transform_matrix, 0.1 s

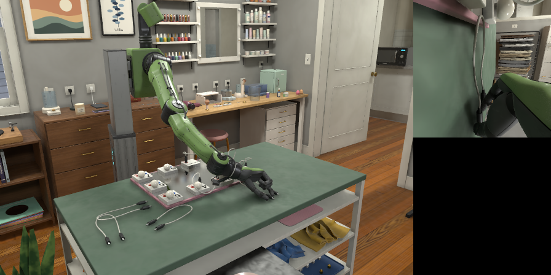R 309 -778 851, 36 -72 -60, 91 40 7, 12, tips 12 28 124, 15 66 125, 6 43 74, -10 40 66. Base. Camera -291 -1722 1415, 34 89 -29, 93 -36 -2
matrix: -0.191 0.912 0.362 0.309 0.568 0.404 -0.717 -0.778 -0.801 0.069 -0.595 0.851; gripper: 0.012; thumb: 0.012 0.028 0.124; index: 0.015 0.066 0.125; middle: 0.006 0.043 0.074; ring: -0.010 0.040 0.066
base: 0.000 0.000 0.000

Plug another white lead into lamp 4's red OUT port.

matrix: -0.189 0.914 0.359 0.309 0.567 0.400 -0.720 -0.776 -0.802 0.067 -0.594 0.848; thumb: 0.015 0.028 0.125
